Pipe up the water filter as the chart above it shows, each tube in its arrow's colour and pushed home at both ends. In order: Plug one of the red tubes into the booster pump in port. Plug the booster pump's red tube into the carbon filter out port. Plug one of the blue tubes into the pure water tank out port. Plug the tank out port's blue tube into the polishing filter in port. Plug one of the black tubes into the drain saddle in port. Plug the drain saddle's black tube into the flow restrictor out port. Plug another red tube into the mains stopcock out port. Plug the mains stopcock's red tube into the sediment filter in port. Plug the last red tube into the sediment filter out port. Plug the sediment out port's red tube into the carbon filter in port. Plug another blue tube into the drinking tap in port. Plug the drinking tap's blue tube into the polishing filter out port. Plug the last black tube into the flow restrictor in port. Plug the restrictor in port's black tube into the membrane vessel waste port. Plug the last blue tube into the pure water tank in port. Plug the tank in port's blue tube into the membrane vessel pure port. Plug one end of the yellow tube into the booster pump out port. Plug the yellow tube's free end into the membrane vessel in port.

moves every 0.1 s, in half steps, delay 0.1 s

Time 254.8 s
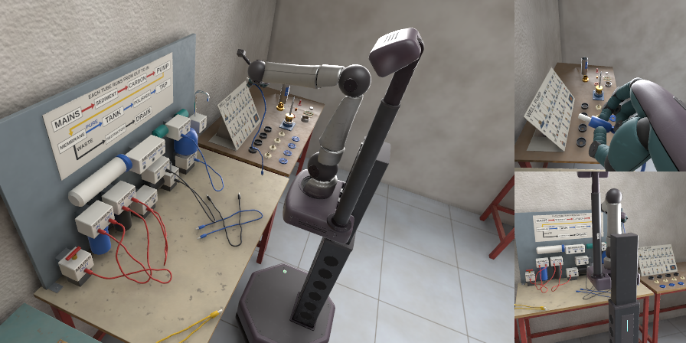C538 R516655593468581549558476578000t518538605i518559607m506545562r490544555l478542551e590595500

R531666587496482500500
R528668586486480504500e452508583
R508666582474476510500
R483664574461474515500
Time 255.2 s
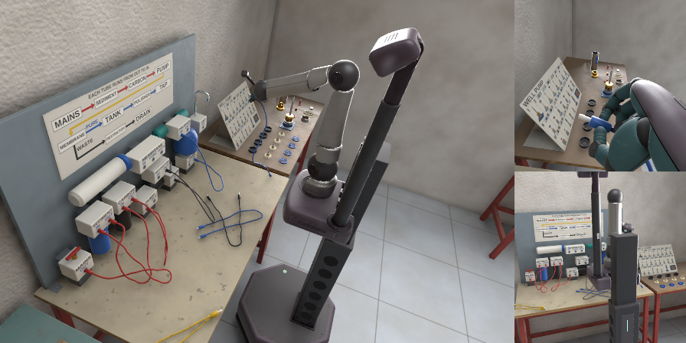C538 R520680606463583541550480584000t518538605i518559607m506545562r490544555l478542551e582596511

R447656561457476517500
R415650549461480515500
R392644542469484514500
R381642538476488511500
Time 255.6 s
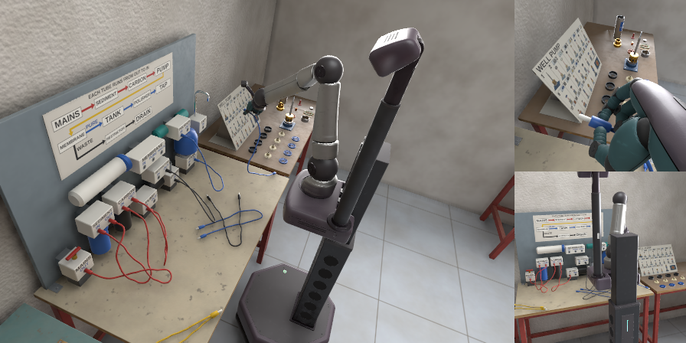C538 R510703614453586519541502591000t518538605i518559607m506545562r490544555l478542551e573602531

R377638538480492509500
R374636537483494506500
R372634538485494505500
R374628537486494504500
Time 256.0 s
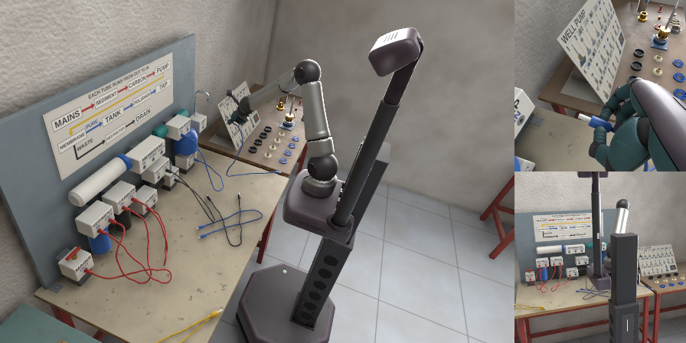C538 R491724620450586508537513592000t518538605i518559607m506545562r490544555l478542551e560617550

R388608533491496504500
R409582526
R441550516
hold
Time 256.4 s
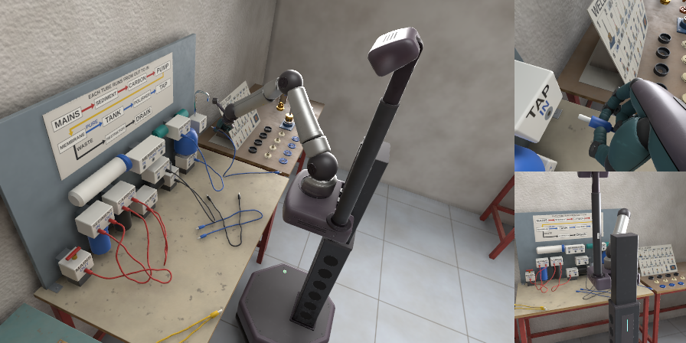C538 R476738625448586503535517592000t518538605i518559607m506545562r490544555l478542551e550632560

Rt504526480i508468473
Rt503523484i507470477m500500499r500500499l500500499
Rt503519487i506473481m500501498r500501498l500501498
Rt502516491i505476485
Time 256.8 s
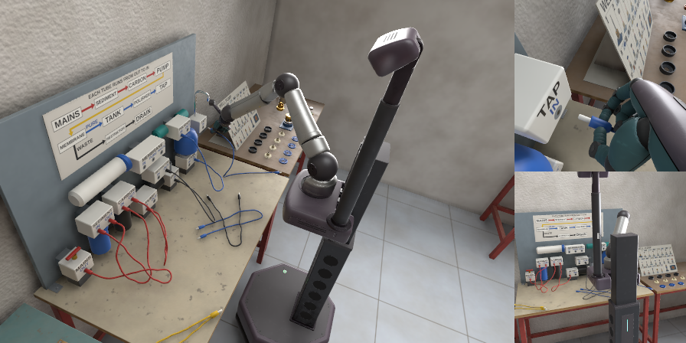C538 R474739625448585504535517592000t518537605i518559607m506546561r490544555l478542550e549633560

Rt501512493i504479488m500500499
Rm500499501r500500501l500499501
R501498497t502516491i504482488
R500498496
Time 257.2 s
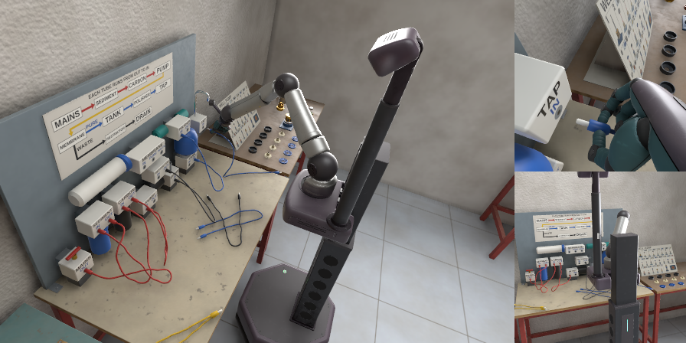C538 R474739625448585504535517592001t517534606i519556608m506545561r490544555l477542550e549633560

hold
hold
hold
hold
R490494507495504485500
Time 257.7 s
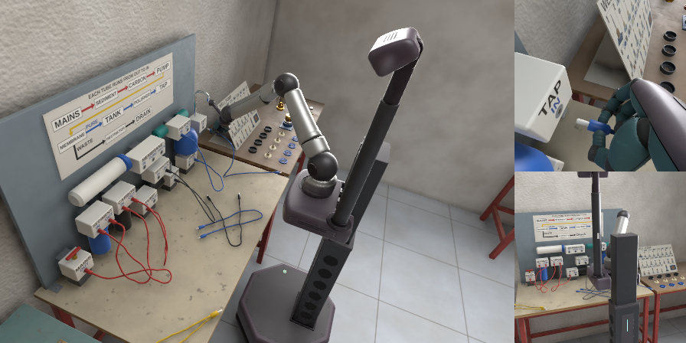C538 R474739625448585504535517592001t517534606i519556608m506545561r490544555l477542550e549633560

R478492514489508472500
R472492517487508471500
R474496512
R479498507i504483489m500500501r500499501l501500501
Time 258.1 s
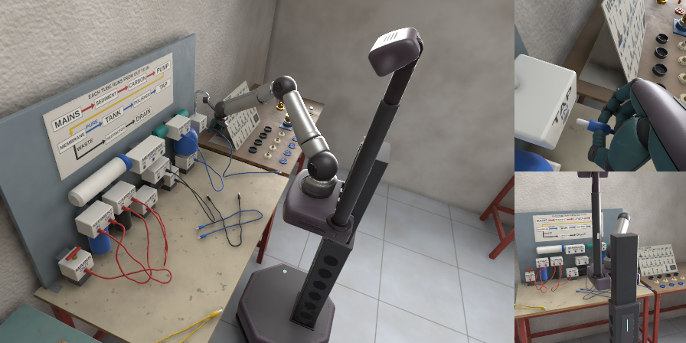C538 R471739627459591501540517590001t517534606i519556608m506545561r490544555l477542550e547639563

R482498504
R484498503
R486498504
R490498502
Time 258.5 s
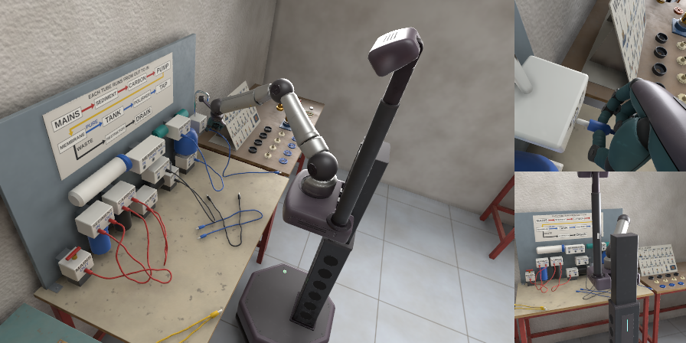C538 R468739628460592500541518590001t517534606i519556608m506545562r490543556l478542551e545642564

hold
hold
hold
R497496497501498502500t504522486i505479485
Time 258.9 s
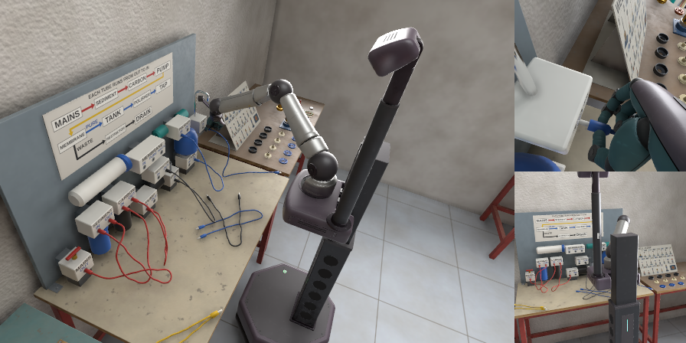C538 R467739628460592500541518590001t517534606i519556608m506545562r490543556l478542551e545642564

R494496496501494502500t505525483i506476482
R489496496t505528480i506474479
R485494496t505530477i507472476
R480494496t506532474i508470472
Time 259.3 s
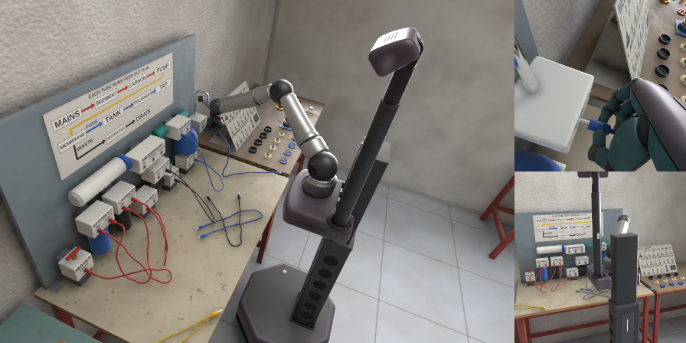C538 R467739628460592499539518590001t517535606i519557608m506545562r490543556l478542551e545642564

R476494495t506531475
R474494496
R471492498t507528477
R475492498
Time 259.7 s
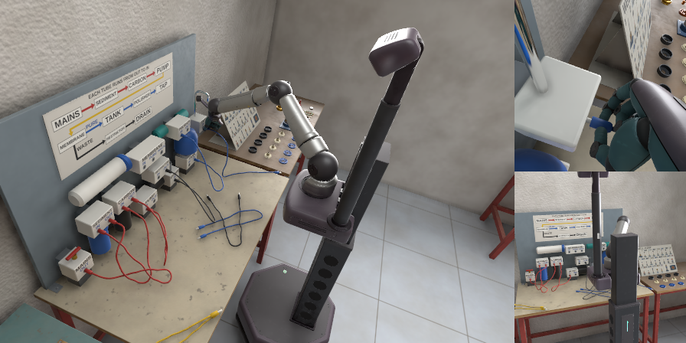C538 R465739628460592499539518590000t516539605i518560607m506545562r490543556l478542551e544644564

R472492502
hold
hold
hold
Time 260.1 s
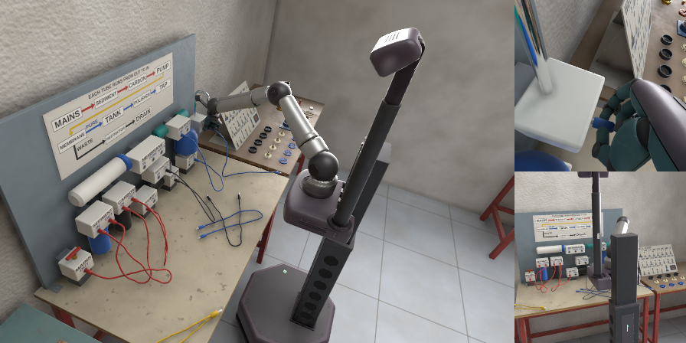C538 R464739628460592500539518590000t514539604i518561608m506545562r490543556l478542551e543645565

R479494498
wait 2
R488496499t504515490i504479489
R497496499500500500500t501500500i500499500
R502498499t500498500i500502500
R505498496500502500500t501496501i500504500
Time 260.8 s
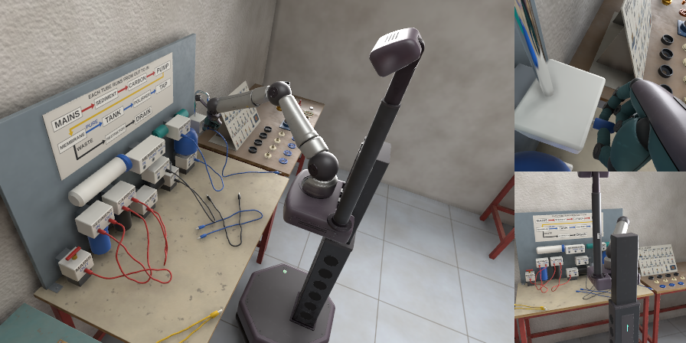C538 R463738629460592500539518590001t514538604i518563609m506545562r490543556l478542551e543645564

R516500493505506506500t500496501i500503499
R531500491508510514500t500497500
R543500487508510514500
R544500487505506511500t501497500i500498500m500499504r500499502l500499501
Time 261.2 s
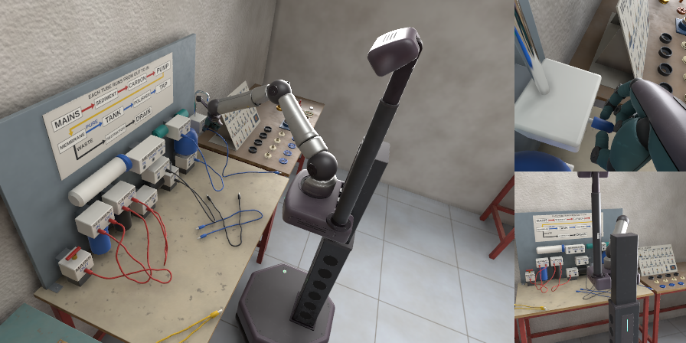C538 R466739628456590504542517589006t514534604i518565608m506545562r490543556l478542551e544641563

R535502491t502497501i500498500m500499506r500500504l501498505
Rt503497502r500499504l500498504
Rm500500506r500498506l501498504
Rm500500506r500498505l501499504
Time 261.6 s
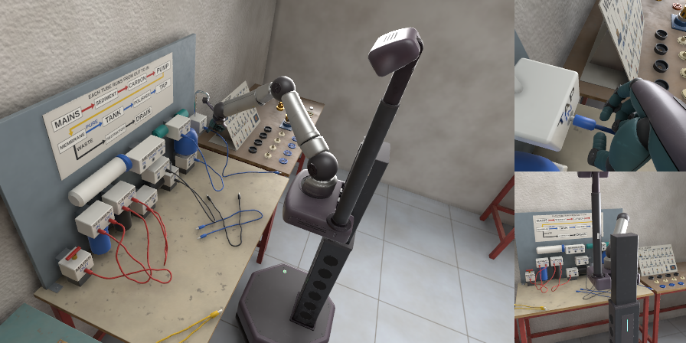C538 R470739627454588505543517589007t516531606i518564608m506544569r490542561l478540555e546638562

Rr500499504l501499504
Rl500500503
Rt501505500i501495500m500500502r500500502
hold
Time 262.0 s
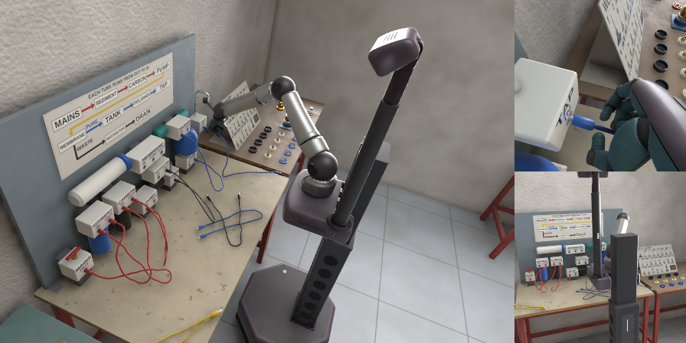C538 R470739627454588505543517589006t517532606i518563608m506544573r490541565l479539559e546638562

Ri500495500
Ri500495500
R501498497500498500500i501495500
Rt500501500i501495500
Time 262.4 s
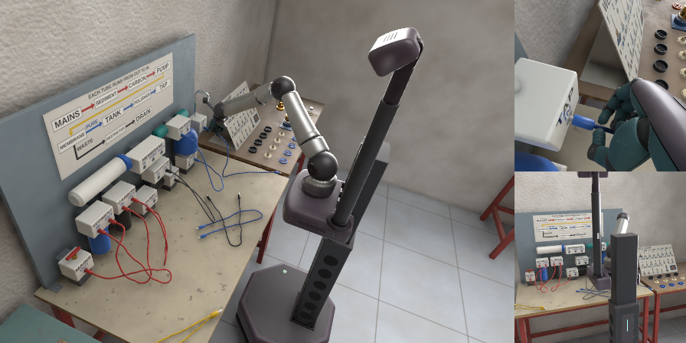C538 R470739627454588505543517589000t518536606i519556608m506544574r490540566l478539559e546638562

Rt500502500i501495500
R501498497500500500500t499503500i500495499
R499498498500502500500t500504500i501494499
R493498499t500505500i500499499
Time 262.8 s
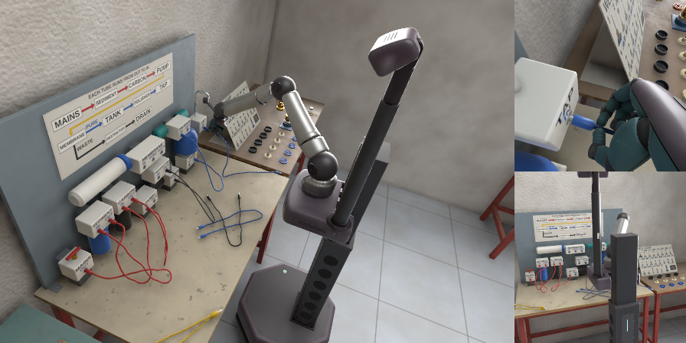C538 R470739627454588505542517589000t518537607i519554609m506544575r490540566l478539559e546638562

R487498499t501507496i502493495m500500499
R479496498t503520486i504480484m500500497r500500497l501500498
R475496498t505529475i507471473
R471492498t506531472i507470470m500500497l501501497
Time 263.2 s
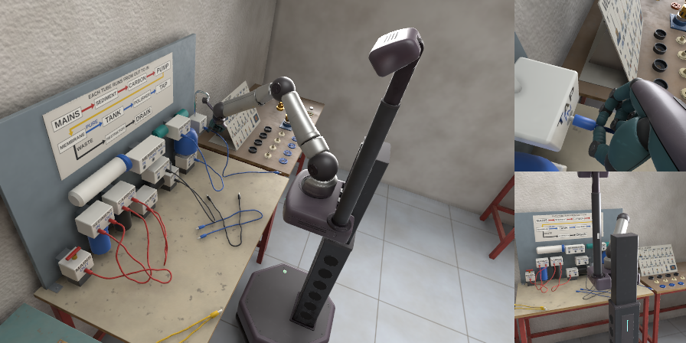C538 R470739627454589505543517588000t518539606i519553608m507544572r490540564l479539558e545639562

R469492499m500500497r500500497l501500497
Ri508470472m500500497
Rt506529475i508469473m500500497r500500497l500500498
Ri508468474m500500497r500500497l500500498
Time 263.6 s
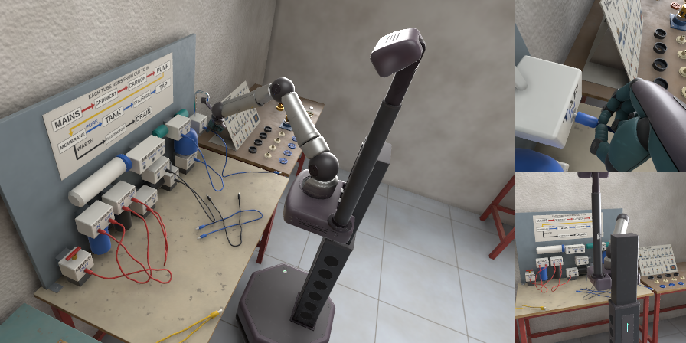C538 R469739626454589505544517588000t517542604i519556606m507544569r491540561l479539555e545639562

R476494504m500500497l500500498
Rt506527475m500500497r500501497l500501498
Rm500500497l500501498
Rm500500497
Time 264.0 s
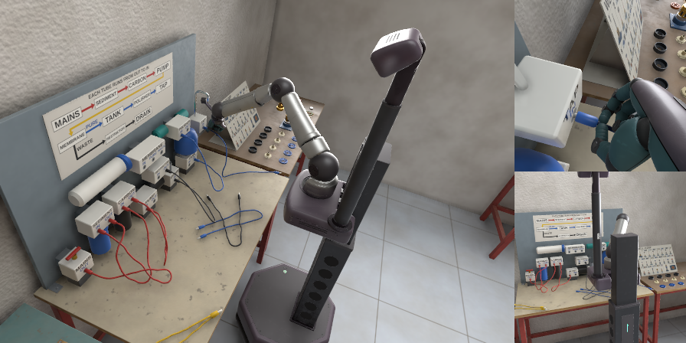C538 R469739626454589506544517588000t517543605i519557607m507544565r491541558l479540552e545639562

R474496505m500501498r499501499l500501499
Rr499501499
R473498508l500501499
Rr500501499
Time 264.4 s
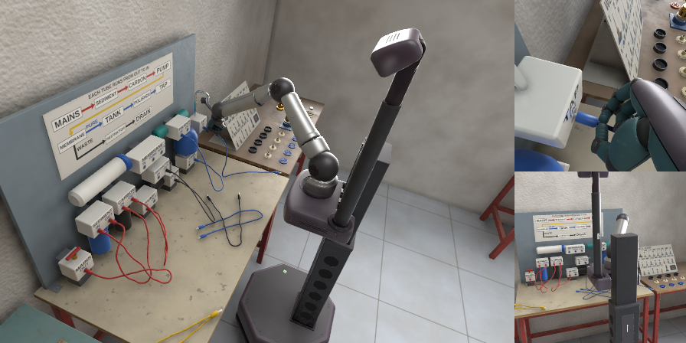C538 R468739626454589506544517588000t517543605i519557607m507545563r490542557l478541551e544640562

R479498503
Rr500501499
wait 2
R491498500500500500500t505524480i507470477m500500501r500500501l500500501
R501496497t502510491i503484490m500499505r500499504l501498502
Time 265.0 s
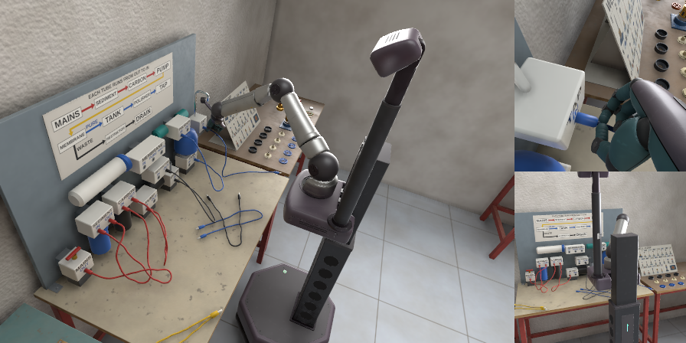C538 R468739627454589506544517588000t517543605i519557607m507545563r490543556l478542551e544640562

R509488496t501492501i500504500m500498508r500498509l501498505e505482491
R521480493500502500500t499484502i498512501m500500506r500499506l501498507
R547472488502514499500t499482502i497514501m499500506l500499506
R578472483502528499500t499487502i498511501m500500504r500500502
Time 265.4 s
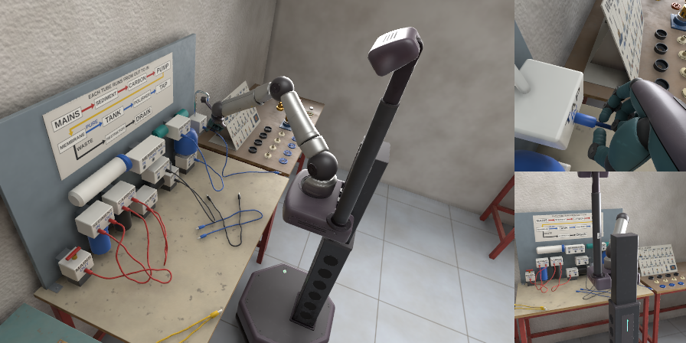C538 R469737626454589506545517588011t517529606i517566608m506544571r490541563l479539558e545636561

R606484483504548498500t500496500i500503500r500500502
R620502483505562498500i500499500l500500501
R625520485505572498500m500500501r500499501
R626530487507576497500t500501500r500499501
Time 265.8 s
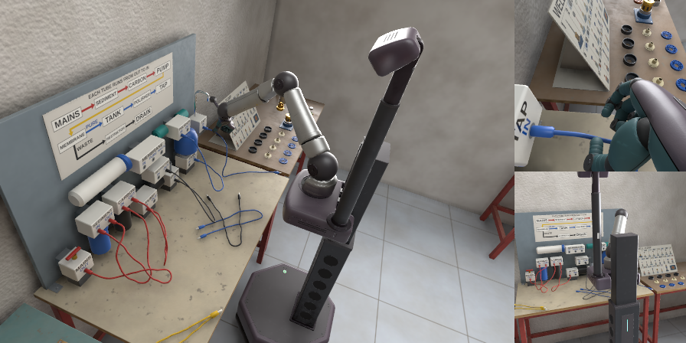C538 R486736624458589520567515573016t517525606i517569608m507543574r490541565l478539559e546630556

R627538491506580495500
R626542492506580495500
R624548492506580495500
R622552493504580494500
